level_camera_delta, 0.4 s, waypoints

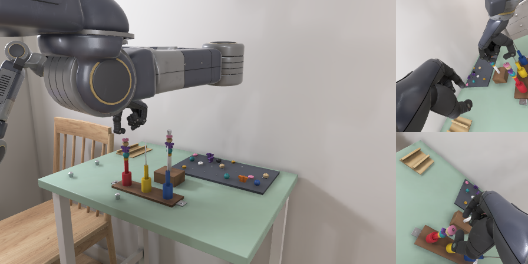R -195 224 807, 1 100 2, 51 -3 86, 14, tips 17 26 106, 17 67 108, 6 44 73, -10 40 63, -21 39 56. L -341 149 901, 44 90 4, -89 44 -8, 14, tips 15 -27 125, 15 -68 126, 6 -44 74, -10 -40 66, -22 -39 60. Base. Camera 391, 1 26 97, 100 -2 0

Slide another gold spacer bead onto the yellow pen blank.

R610487594500537500501t500500500i500501500m500500501r500500503l500500503 L500500500500500500501t500500500i500500500m500500500r500500500l500500500
